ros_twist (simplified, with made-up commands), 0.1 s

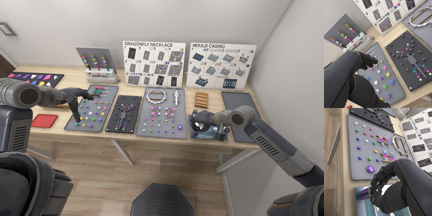R 430 -150 82, 1 1 -100, 54 84 1, 16, tips 14 32 124, 25 61 125, 6 65 125, -10 42 56, -22 42 51. L 403 368 230, 0 0 -100, -100 0 0, 96, tips 15 12 123, 21 -106 124, 4 -106 125, -13 -107 122, -28 -104 102. Base. Camera 106 7 663, 60 5 -79, 9 -100 0

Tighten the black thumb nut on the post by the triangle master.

right_twist: {linear: {x: -0.003, y: 0.004, z: -0.001}, angular: {x: 0.03, y: 0.01, z: -1.17}}
right_gripper: {position: 0.001}
right_thumb: {thumb_x: 0.000, thumb_y: 0.000, thumb_z: 0.000}
right_index: {index_x: 0.000, index_y: 0.000, index_z: 0.000}
right_middle: {middle_x: 0.000, middle_y: 0.000, middle_z: 0.000}
right_ring: {ring_x: 0.000, ring_y: 0.000, ring_z: 0.000}
right_little: {little_x: 0.000, little_y: 0.000, little_z: 0.000}
left_twist: {linear: {x: 0.000, y: 0.000, z: 0.000}, angular: {x: 0.00, y: 0.00, z: 0.00}}
left_gripper: {position: 0.096}
left_thumb: {thumb_x: 0.000, thumb_y: 0.000, thumb_z: 0.000}
left_index: {index_x: 0.000, index_y: 0.000, index_z: 0.000}
left_middle: {middle_x: 0.000, middle_y: 0.000, middle_z: 0.000}
left_ring: {ring_x: 0.000, ring_y: 0.000, ring_z: 0.000}
left_little: {little_x: 0.000, little_y: 0.000, little_z: 0.000}
cmd_vel: {linear: {x: 0.000, y: 0.000}, angular: {z: 0.00}}
